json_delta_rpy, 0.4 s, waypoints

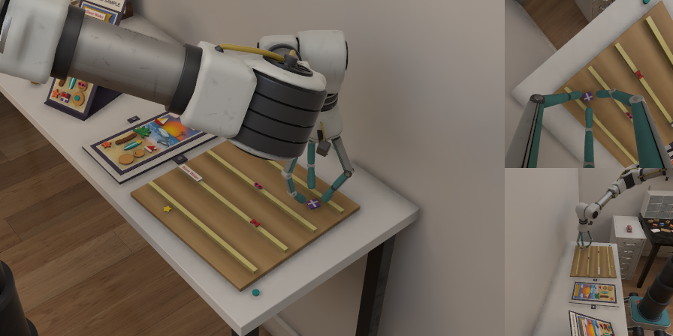R 585 -197 48, 1 0 -100, -44 90 0, 33, tips 0 -23 200, 20 11 200, -20 12 199. Base. Camera -70 -912 925, 45 62 -65, 81 -59 0

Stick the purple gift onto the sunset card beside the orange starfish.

{"arm": {"position": {"x": 4.0, "y": 0.3, "z": -14.0}, "rotation": {"roll": -0.3, "pitch": 0.3, "yaw": 4.3}, "grip": 0.09, "thumb": {"thumb_x": 0.0, "thumb_y": 8.6, "thumb_z": -2.0}, "index": {"index_x": -11.3, "index_y": -6.1, "index_z": -3.0}, "middle": {"middle_x": 10.3, "middle_y": -6.3, "middle_z": -3.0}}, "base": {"forward": 0.0, "left": -0.1, "turn_left": 0.0}}
